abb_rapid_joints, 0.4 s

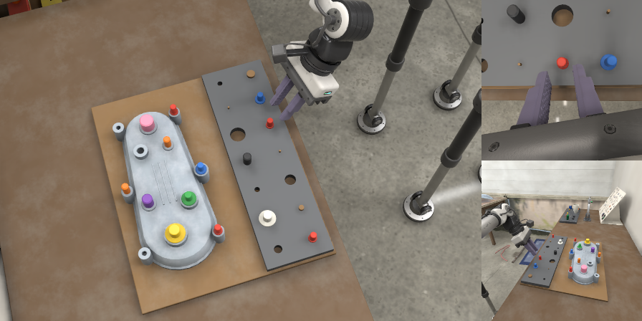R joints 51 93 -81 145 69 -91 -94, 614 116 75, 51 6 -86, 12 -99 0, 25. Torso joints 558. Base. Camera 885 650 1134, -14 -39 -91, -93 36 -1
MoveAbsJ [51.2,93.0,-80.5,144.8,68.9,-91.3,-94.0], vmax, fine, tool0;
g_MoveTo 25.4;
Set_torso [557.8];
Set_base [0.0,0.0,0.0];

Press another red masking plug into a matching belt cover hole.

MoveAbsJ [50.8,91.7,-84.6,143.1,64.9,-89.5,-95.0], vmax, fine, tool0;
Set_torso [566.8];
Set_base [0.1,0.0,0.0];
